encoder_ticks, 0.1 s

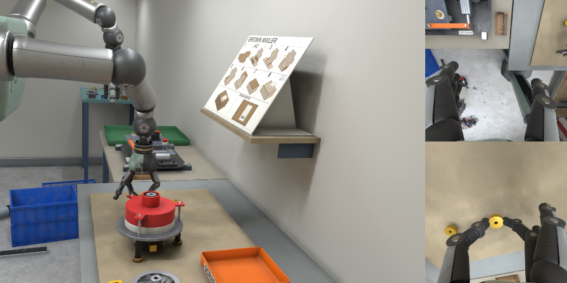R joints 90 0 -115 82 -66 3 2, 496 34 58, 0 -1 -100, -98 17 0, 20, tips 0 -20 145, 23 81 144, 0 18 146, -23 77 145. L joints -8 132 7 127 -60 30 -129, 398 393 322, 0 0 -100, 0 -100 0, 126, tips 0 76 145, 23 -74 147, 0 -74 147, -23 -74 147. Torso joints 838. Base. Camera 372 -1280 572, 25 94 -23, 97 -24 8
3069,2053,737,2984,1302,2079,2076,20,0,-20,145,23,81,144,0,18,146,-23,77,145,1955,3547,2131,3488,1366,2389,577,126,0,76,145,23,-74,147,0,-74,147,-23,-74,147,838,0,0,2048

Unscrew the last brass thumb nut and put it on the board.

3045,2040,719,2955,1329,2068,2101,5,0,-4,139,23,81,144,0,-5,137,-23,78,145,1954,3547,2132,3490,1366,2388,580,126,0,76,145,23,-74,147,0,-74,147,-23,-74,147,839,0,0,2048
